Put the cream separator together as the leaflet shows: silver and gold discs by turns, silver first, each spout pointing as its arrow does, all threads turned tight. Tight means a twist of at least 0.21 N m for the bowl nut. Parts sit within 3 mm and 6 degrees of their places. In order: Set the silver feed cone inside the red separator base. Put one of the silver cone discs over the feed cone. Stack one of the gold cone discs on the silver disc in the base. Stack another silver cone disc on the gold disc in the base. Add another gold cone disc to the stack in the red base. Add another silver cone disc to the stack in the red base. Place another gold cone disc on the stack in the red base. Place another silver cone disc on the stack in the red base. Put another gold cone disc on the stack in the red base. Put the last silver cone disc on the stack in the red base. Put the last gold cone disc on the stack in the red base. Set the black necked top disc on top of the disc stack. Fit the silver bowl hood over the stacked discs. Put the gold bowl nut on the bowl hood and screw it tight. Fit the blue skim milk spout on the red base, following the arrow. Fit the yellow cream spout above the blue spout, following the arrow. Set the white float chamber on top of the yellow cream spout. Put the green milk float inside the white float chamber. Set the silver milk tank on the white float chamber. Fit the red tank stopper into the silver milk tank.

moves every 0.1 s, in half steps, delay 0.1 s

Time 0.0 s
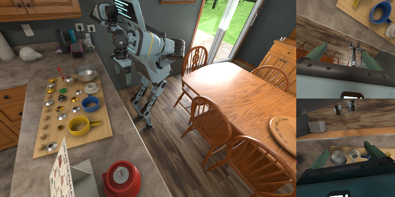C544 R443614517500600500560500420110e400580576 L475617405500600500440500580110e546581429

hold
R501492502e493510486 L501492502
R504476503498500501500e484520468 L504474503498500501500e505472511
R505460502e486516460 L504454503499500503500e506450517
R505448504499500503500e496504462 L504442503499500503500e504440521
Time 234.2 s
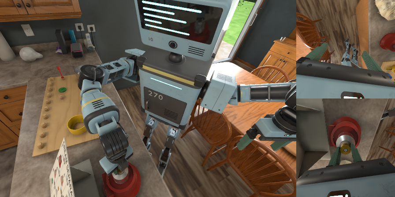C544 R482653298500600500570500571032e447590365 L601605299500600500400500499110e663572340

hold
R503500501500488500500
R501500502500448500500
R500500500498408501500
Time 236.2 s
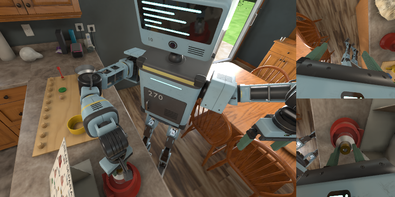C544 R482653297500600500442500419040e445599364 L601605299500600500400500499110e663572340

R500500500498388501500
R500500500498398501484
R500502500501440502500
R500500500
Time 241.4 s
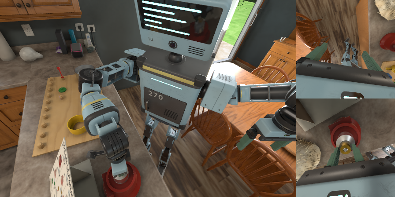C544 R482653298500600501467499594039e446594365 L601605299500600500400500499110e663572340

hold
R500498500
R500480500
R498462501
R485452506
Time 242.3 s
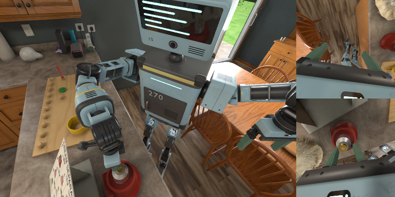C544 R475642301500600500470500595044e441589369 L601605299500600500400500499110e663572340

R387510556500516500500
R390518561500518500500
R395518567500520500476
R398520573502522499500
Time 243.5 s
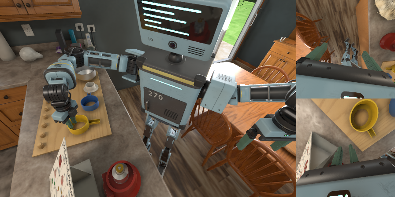C544 R414654353500600499519501598020e405598429 L601605299500600500400500499110e663572340

R453528614500522500500
R461528617500520500500
R467530620500520500500
R472532620500516500500
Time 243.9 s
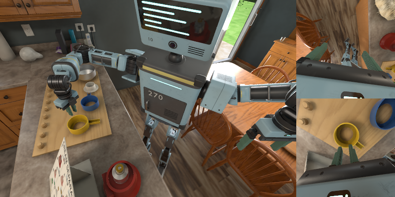C544 R404660378500600499535500594020e406607454 L601605299500600500400500499110e663572340

R477538617502514499500
R485546602502510499500
R491552583501508502500e541536571
R494548550
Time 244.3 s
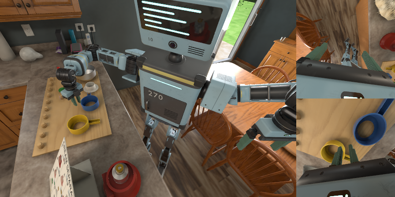C544 R400668403500600499545500589020e416615477 L601605300500600500400500499110e663572340

R497538517500502500500
R499524503
R500512500
hold
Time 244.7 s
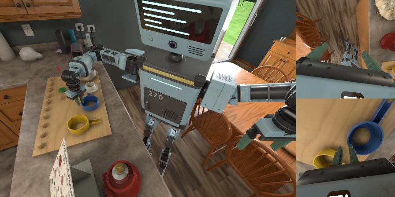C544 R399676409500600500547500588020e419618483 L601605299500600500400500499110e663572340

hold
hold
hold
R505512504
R509524509
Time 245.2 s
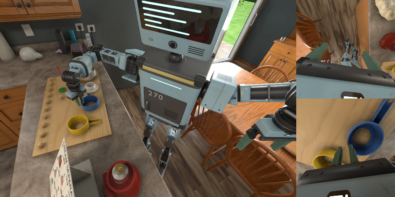C544 R400677409500600500547500588020e419618483 L601605299500600500400500499110e663572340

R507534510
R505536506
R504534503
R500528500
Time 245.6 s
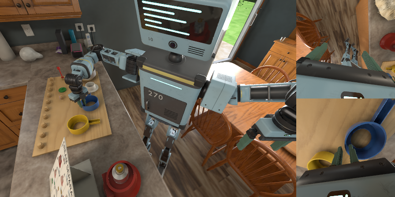C544 R401683411500600500547500588020e420618484 L601605299500600500400500499110e663572340

R500524500
R500520500
hold
hold
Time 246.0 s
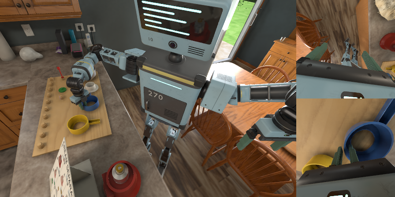C544 R401689411500600500547500588020e420618484 L601605299500600500400500499110e663572340

R500500500
hold
hold
R500500500500500500480
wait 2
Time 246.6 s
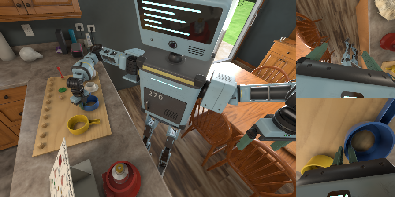C544 R401689411500600500547500588016e420618484 L601605299500600500400500499110e663572340

hold
hold
R500500500500500500500
R500490500
R499470498e503510501
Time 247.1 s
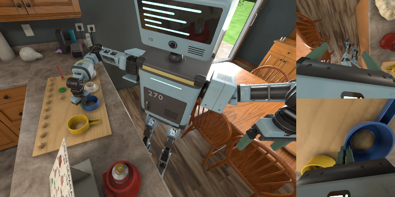C544 R401689411500600500547500588004e420618483 L601605299500600500400500499110e663572340

R501446479
R500426448
R501418419
R504422399
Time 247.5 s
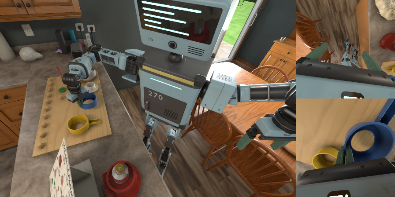C544 R401676404500600500547500588004e418618480 L601605300500600500400500499110e663572340

R509430390500498500500
R513434385
R519436384500498500500e473444386
R524438384500498500500
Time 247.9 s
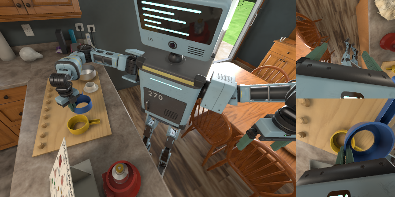C544 R403661380500600500546500589004e408609459 L601605299500600500400500499110e663572340

R528438384500498500500
R535442388500496500500
R541440391
R546438393e522454394
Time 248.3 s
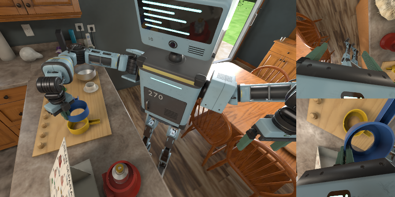C544 R408648354500600500544500590004e405597434 L601605299500600500400500499110e663572340

R554440396500498500500e532454391
R560440397500496500500e541458396
R566442401
R571450405498496501500
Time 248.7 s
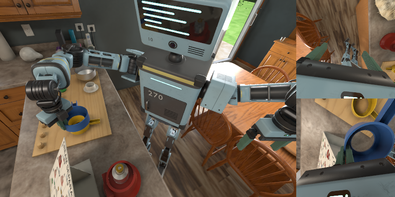C544 R418636334500600501543500590004e412588410 L601605299500600500400500499110e663572340

R579468408
R585490411499498498500
R590510413499498498500
R597520417500496500500
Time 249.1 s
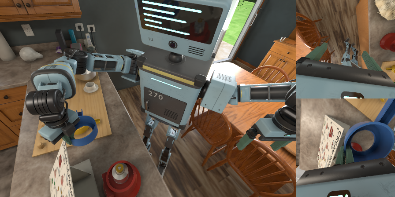C544 R437629311500600500541500591004e424583389 L601605299500600500400500499110e663572340

R604522422
R608524426498498501500
R608526434
R603528443500498500500
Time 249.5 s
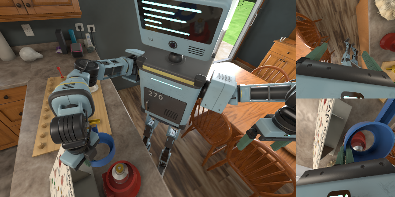C544 R459634294500600500539500592004e442586370 L601605299500600500400500499110e663572340

R585526456
R557524471
R528516485
R511510495
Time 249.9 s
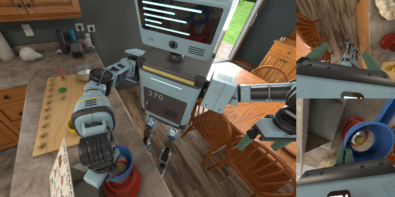C544 R475640285500600500538500592004e458591360 L601605299500600500400500499110e663572340

R504504498
hold
hold
hold
hold
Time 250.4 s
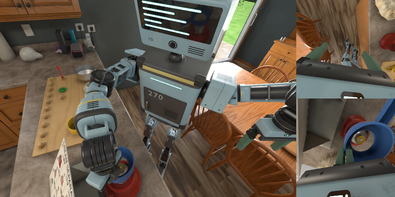C544 R476641284500600500538500592004e460591359 L601605299500600500400500499110e663572340

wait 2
R501510502
R501522502503500501500
R500534500
R500542500
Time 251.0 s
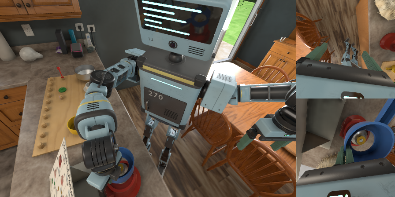C544 R476643285500600501539499592004e460593359 L601605299500600500400500499110e663572340

R498548501
R498552501
R500552500
R502552499
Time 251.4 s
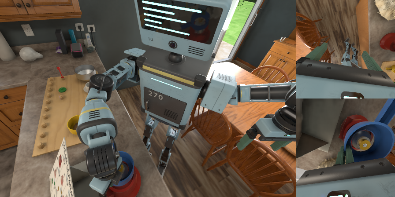C544 R476653285499600501538499592004e458597358 L601605299500600500400500499110e663572340

R500548500
R500544500
R500534500
R500522500
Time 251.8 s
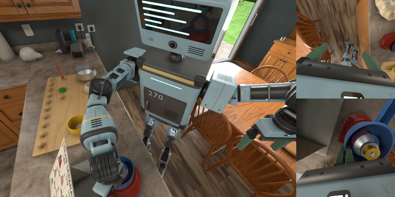C544 R476664285499600501539499592004e457603358 L601605299500600500400500499110e663572340

R500510500
R500504500
hold
hold
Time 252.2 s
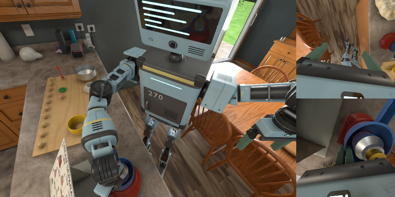C544 R476667285500600501538499592004e457604358 L601605299500600500400500499110e663572340

R500500500500498500510
hold
hold
hold
R501488502
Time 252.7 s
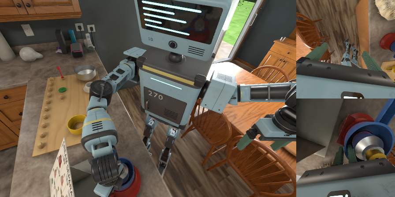C544 R476667285500600501538499593014e457604358 L601605299500600500400500499110e663572340

R501470502
R500446500
R498426501
R488424513500490500500
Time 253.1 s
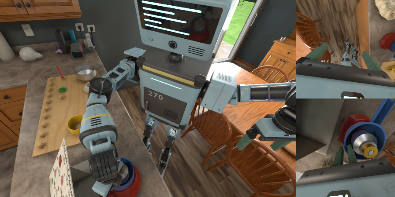C544 R476659285500600501538499593014e457601358 L601605299500600500400500499110e663572340

R473442530500474500500
R458462542500460500500e440464535
R452478547500450500500
R453486549500444500500
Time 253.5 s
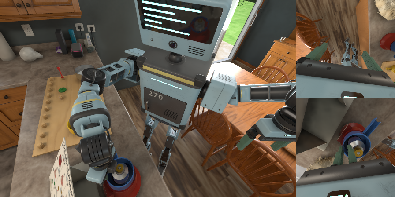C544 R470647291499600501516499599014e450593363 L601605299500600500400500499110e663572340

R458492544502442499500
R460498541501442502500
R462500540501442502500
R465500536500442500506
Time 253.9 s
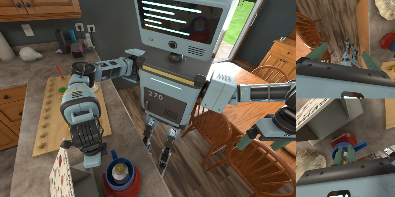C544 R461646301499600500473499596014e437591372 L601605299500600500400500499110e663572340

R466502535500444500500
R466502535500442500500
R467502533502442499500
R469502532503442501500
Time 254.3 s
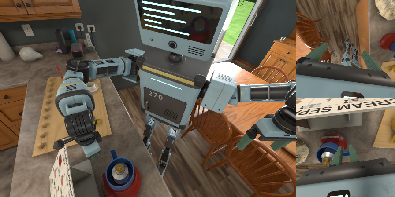C544 R454646309499600500434500575020e428592380 L601605299500600500400500499110e663572340

R469504532501444502500
R469502532500442500500
R469502532500442500500
R469502532500442500500
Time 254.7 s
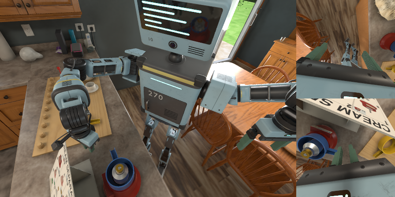C544 R447647316499600500409499541020e422594387 L601605299500600500400500499110e663572340

R471502531500442500500
R471502531500442500500
R471502531500444500500e480500535
R469504532501444502500
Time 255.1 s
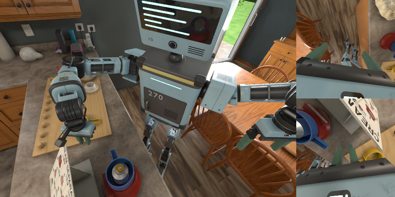C544 R441647323500600499400500498020e416596395 L601605299500600500400500499110e663572340

R471504531501442502500
R471506531500442500500
R469506532500442500500
R467508533500442500500
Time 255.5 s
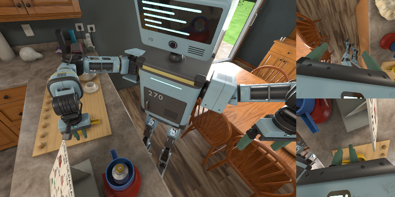C544 R434648330500600499410499456020e412597402 L601605299500600500400500499110e663572340

R469510532501442502500
R469512532501442502500
R468514534500442500500
R466516535502442499500
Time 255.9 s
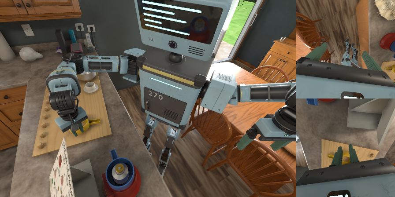C544 R428650337499600499433499426020e409600410 L601605299500600500400500499110e663572340

R465518536500442500500e489508539
R463524537501442502500
R462528540501444502500
R459536543500442500500
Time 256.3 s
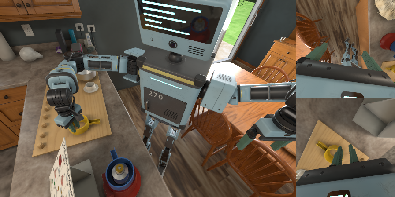C544 R420655346500600500476500403020e406602420 L601605299500600500400500499110e663572340

R454542546500442500500
R452556547501446502500
R454570546501452502500
R465570536500464500500
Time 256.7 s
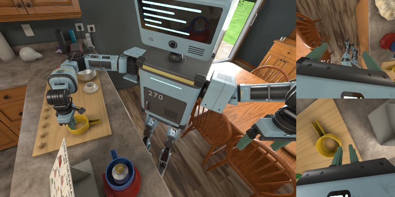C544 R412664355500600500512500401020e404607431 L601605299500600500400500499110e663572340

R482554518500482500500
R494536505
R500518500
R500506500
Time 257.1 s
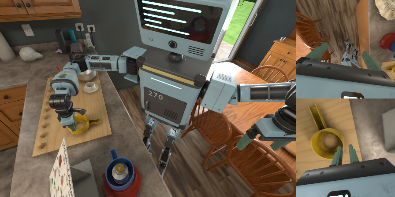C544 R407676360500600500529500404020e404612436 L601605299500600500400500499110e663572340

R500502500
hold
hold
hold
R501510506
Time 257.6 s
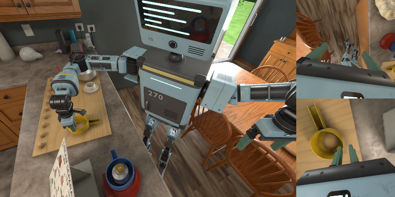C544 R407677360500600500529500404020e404612436 L601605299500600500400500499110e663572340

R502524513
R500534513e499502507
R500538509
R502534504
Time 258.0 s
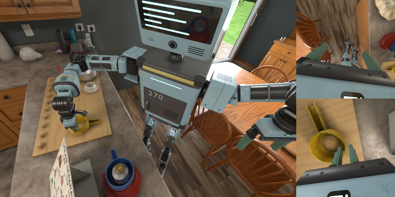C544 R407682362500600500529500404020e404613437 L601605299500600500400500499110e663572340

R500528500
R499522498
R500520500
hold
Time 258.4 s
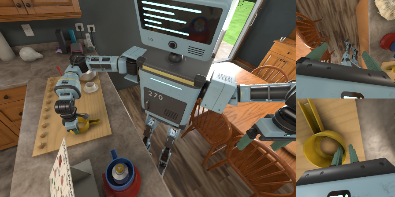C544 R407688362500600500529500404020e404614436 L601605299500600500400500499110e663572340

hold
hold
R500500500
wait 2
R500500500500500500479
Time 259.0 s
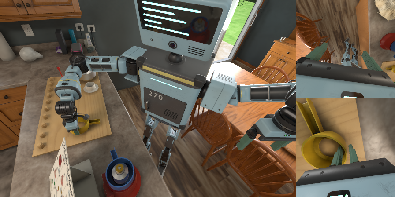C544 R407689362500600500529500404020e404615436 L601605299500600500400500499110e663572340

hold
hold
hold
R500490500
